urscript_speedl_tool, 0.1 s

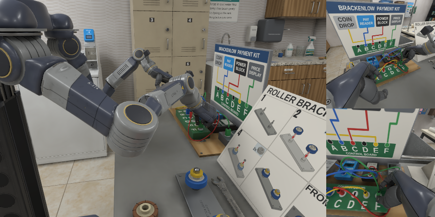R 159 352 787, -8 85 52, 99 13 -6, 5, tips 10 32 125, 16 60 126, 7 44 65, -10 42 58, -21 41 53. L 15 283 950, 6 82 -57, -99 0 -11, 19, tips 16 -23 124, 15 -71 125, 7 -44 74, -10 -41 66, -21 -39 60. Base. Camera 426, 0 35 94, 100 0 0

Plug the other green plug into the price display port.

speedl(in_tool([0.000, 0.000, 0.000, 0.00, 0.00, 0.00]), a=5) # right
rq_move(255) # right
set_thumb([-0.012, 0.015, -0.012]) # right
set_index([0.001, -0.011, 0.000]) # right
set_middle([0.000, 0.000, 0.000]) # right
set_ring([0.000, 0.002, -0.010]) # right
set_little([-0.002, 0.010, -0.010]) # right
speedl(in_tool([0.000, 0.000, 0.000, 0.00, 0.00, 0.00]), a=5) # left
rq_move(204) # left
set_thumb([0.000, 0.000, 0.000]) # left
set_index([0.000, 0.000, 0.000]) # left
set_middle([0.000, 0.000, 0.000]) # left
set_ring([0.000, 0.000, 0.000]) # left
set_little([0.000, 0.000, 0.000]) # left
set_base([0.000, 0.000, 0.00])
